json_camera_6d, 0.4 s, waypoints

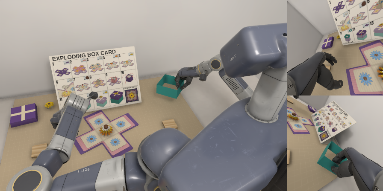R 192 -44 1149, -17 70 69, -86 -44 24, 0, tips 15 41 124, 24 54 125, 7 54 125, -10 42 56, -22 42 51. L -310 140 931, -2 77 64, 81 39 -44, 60, tips 15 -9 125, 24 -85 126, 6 -84 125, -10 -40 66, -22 -39 59. Camera 816, 2 -77 -64
{"right": {"position": [0.192, -0.044, 1.149], "rotation": [-0.473, 0.559, -0.681, -0.865, -0.443, 0.236], "gripper": 0.000, "thumb": [0.015, 0.041, 0.124], "index": [0.024, 0.054, 0.125], "middle": [0.007, 0.054, 0.125], "ring": [-0.010, 0.042, 0.056], "little": [-0.022, 0.042, 0.051]}, "left": {"position": [-0.310, 0.140, 0.931], "rotation": [0.589, -0.508, 0.628, 0.808, 0.388, -0.444], "gripper": 0.060, "thumb": [0.015, -0.009, 0.125], "index": [0.024, -0.085, 0.126], "middle": [0.006, -0.084, 0.125], "ring": [-0.010, -0.040, 0.066], "little": [-0.022, -0.039, 0.059]}}

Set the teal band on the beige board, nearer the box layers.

{"right": {"position": [0.206, 0.019, 1.137], "rotation": [-0.272, 0.612, -0.743, -0.930, -0.365, 0.040], "gripper": 0.000, "thumb": [0.016, 0.050, 0.121], "index": [0.023, 0.049, 0.124], "middle": [0.006, 0.049, 0.123], "ring": [-0.011, 0.042, 0.056], "little": [-0.021, 0.041, 0.052]}, "left": {"position": [-0.310, 0.139, 0.932], "rotation": [0.589, -0.508, 0.629, 0.808, 0.388, -0.443], "gripper": 0.060, "thumb": [0.015, -0.009, 0.125], "index": [0.024, -0.085, 0.126], "middle": [0.006, -0.084, 0.125], "ring": [-0.010, -0.041, 0.065], "little": [-0.021, -0.039, 0.059]}}
